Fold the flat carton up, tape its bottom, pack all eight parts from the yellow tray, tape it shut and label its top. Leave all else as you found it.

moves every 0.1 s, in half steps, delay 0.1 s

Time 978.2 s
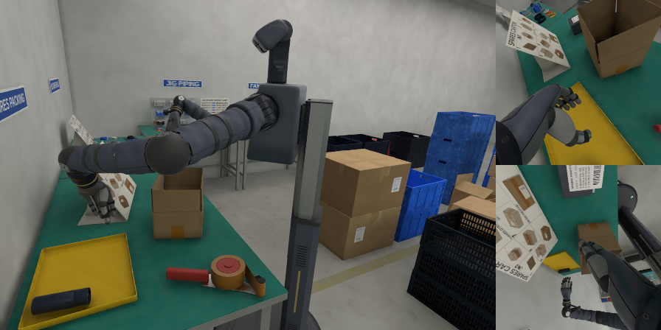C518 R397566579454510412539591490029t556604574i527644597m504653602r482645598l460621588e482569614 L397609440525596485530478407057t515489624i521417626m504418625r487416621l472414609e461541394

L473554407484504512500
L474556406484504512500
L477556406484502512500
L479558407483504514500e496510507
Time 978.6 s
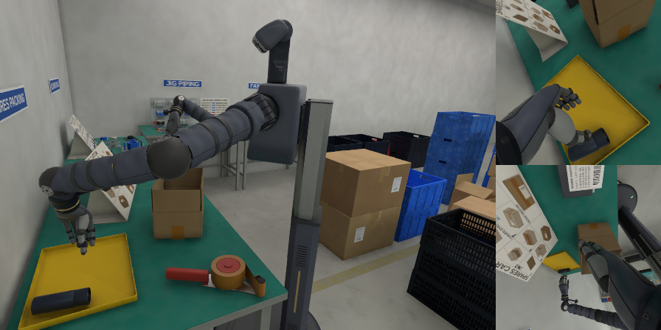C518 R398566579454510412539591490029t556604574i527644597m504653602r482645598l460621588e482569614 L391621418517595473530469410057t515489624i521417626m504418625r487416621l472414609e460544394

L481554413483504514500
L489532447490502510500
L498510483
hold
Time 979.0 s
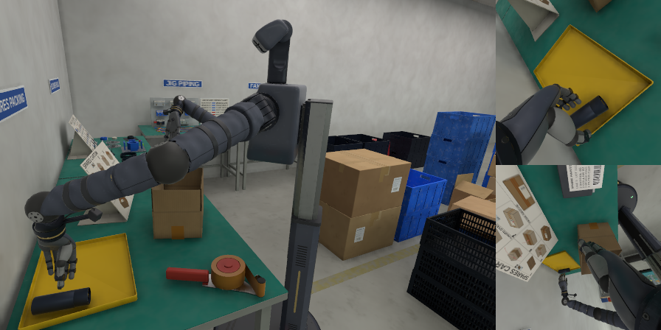C518 R397566579454510412539591490029t556604574i527644597m504653602r482645598l460621588e482569613 L387632400508593463531463413057t515489624i521417626m504418625r487416621l472414609e459547396

hold
hold
hold
L499526501t500502500i500497500m500497500r500498500l500498500
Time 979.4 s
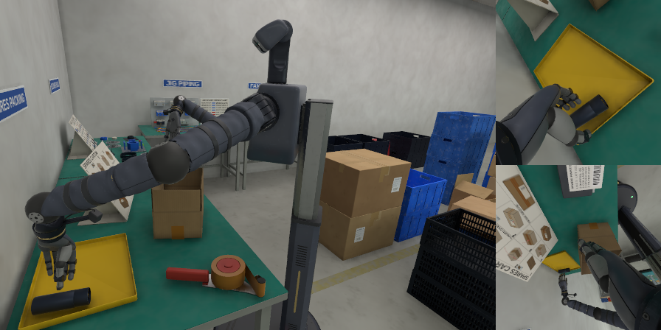C518 R398566579454510412539591490029t556604574i527644597m504653602r482645598l460621588e482569613 L387632400508593463531462413057t515489624i521417626m504418625r487416621l472414609e459547396

L499550501
L499554501t500502500
L499548501
L501544501
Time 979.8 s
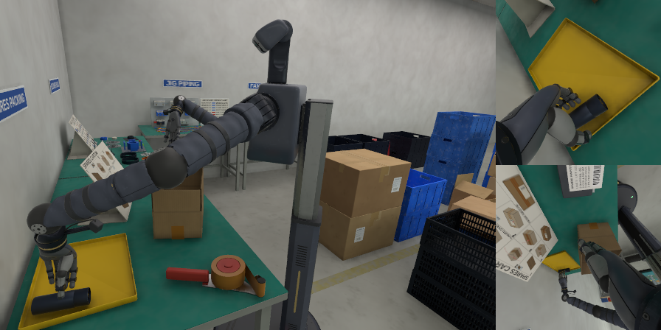C518 R397566579454510412539591490029t556604574i527644597m504653602r482645598l460621588e482569613 L386640400508593463531462413061t515491624i521415626m504415625r487415621l472412609e457552399

L500536500
L500520500
hold
hold
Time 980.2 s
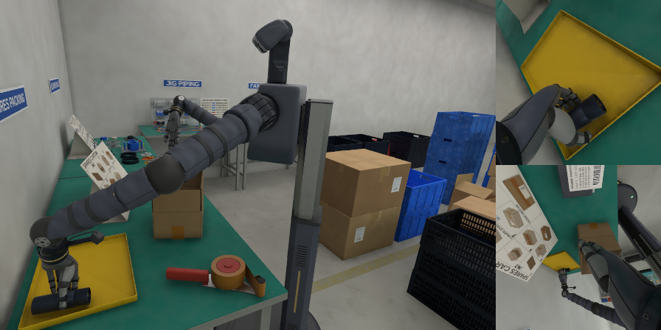C518 R398566579454510412539591490029t556604574i527644597m504653602r482645598l460621588e482569613 L386648400508593463531463413061t515491624i521416626m504415625r487415621l472412609e455556403

Li500498500
Lt500495500i500504500m500504500r500504500l500504500
Lt500494500i500505500m500505500r500505500l500505500
Lm500505500r500505500
Lt500496500i500505500m500505500r500505500l500504500
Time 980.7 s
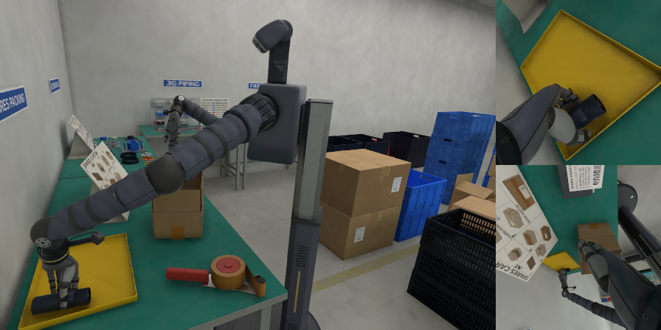C518 R398566579454510412539591490029t556604574i527644597m504653602r482645598l460621588e482569614 L386648400507593463531463413052t515487624i521421625m504419625r487419621l473417609e455556403

Lt500496500i500505500m500505500r500505500l500504500
Lt500496500i500505500m500504500r500505500l500504500
L500500500t500496500i500505500m500504500r500505500l500504500
Lt500501500i499500500m500504500r500505500l500504500
